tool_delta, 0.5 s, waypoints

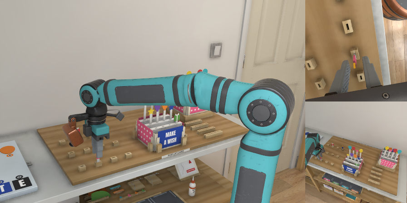R -177 581 1021, 0 100 0, 53 0 -85, 25. Base. Camera 654, 1 35 94, 100 -4 0

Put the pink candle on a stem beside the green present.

R502498500500500500479 B500500500
